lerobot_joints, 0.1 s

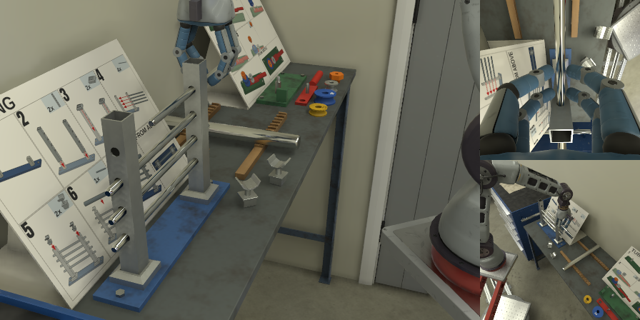R joints 55 18 103 1 59 164, 569 -419 231, 1 0 -100, -77 63 0, 15, tips 19 -15 146, 18 16 146, -18 16 146, -18 -15 146. Torso joints 419. Base. Camera 819 445 539, -30 -83 -47, -94 34 0
{"j1.pos": 55.4, "j2.pos": 17.7, "j3.pos": 103.2, "j4.pos": 0.5, "j5.pos": 59.1, "j6.pos": 163.5, "grip.pos": 12, "thumb_x.pos": 18.7, "thumb_y.pos": -15.1, "thumb_z.pos": 146.3, "index_x.pos": 18.4, "index_y.pos": 16.1, "index_z.pos": 145.9, "middle_x.pos": -18.4, "middle_y.pos": 15.8, "middle_z.pos": 146.1, "ring_x.pos": -18.4, "ring_y.pos": -15.3, "ring_z.pos": 146.3, "t1.pos": 419.3, "forward.pos": 0.0, "left.pos": 0.0, "turn_left.pos": 0.0}

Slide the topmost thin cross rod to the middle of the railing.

{"j1.pos": 56.2, "j2.pos": 17.9, "j3.pos": 102.9, "j4.pos": 0.5, "j5.pos": 59.1, "j6.pos": 162.8, "grip.pos": 13, "thumb_x.pos": 18.7, "thumb_y.pos": -15.2, "thumb_z.pos": 146.3, "index_x.pos": 18.4, "index_y.pos": 16.4, "index_z.pos": 146.1, "middle_x.pos": -18.4, "middle_y.pos": 16.1, "middle_z.pos": 146.3, "ring_x.pos": -18.4, "ring_y.pos": -16.2, "ring_z.pos": 146.2, "t1.pos": 419.3, "forward.pos": 0.1, "left.pos": 0.1, "turn_left.pos": 0.0}
